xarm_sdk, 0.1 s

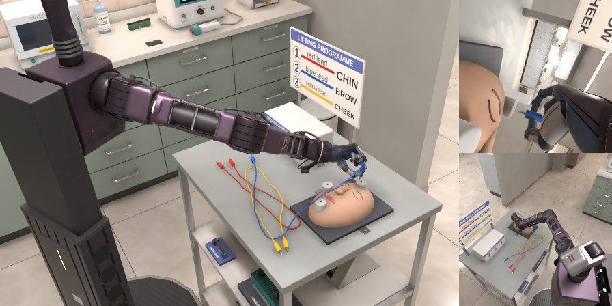R 457 -642 114, -11 -90 -42, 98 -16 10, 3, tips 15 26 90, 20 46 92, 5 38 53, -9 36 47, -18 36 42. Base. Camera -572 -1000 938, 63 52 -57, 59 -80 -8
arm.set_servo_cartesian([456.6, -641.8, 113.9, 166.6, 64.3, 68.3])
arm.set_gripper_position(30)
arm.move_thumb(15.3, 26.2, 90.2)
arm.move_index(20.1, 45.7, 92.0)
arm.move_middle(5.3, 37.6, 52.6)
arm.move_ring(-8.9, 35.9, 46.5)
arm.move_little(-18.4, 35.6, 42.2)
base.move(0.0, 0.0, 0.0)

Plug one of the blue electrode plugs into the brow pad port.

arm.set_servo_cartesian([456.2, -642.0, 110.3, 161.8, 63.7, 64.0])
arm.set_gripper_position(0)
arm.move_thumb(17.0, 33.4, 87.0)
arm.move_index(17.6, 37.8, 86.8)
arm.move_ring(-9.1, 36.0, 46.4)
arm.move_little(-18.8, 35.6, 41.9)
base.move(-0.1, -0.1, 0.0)
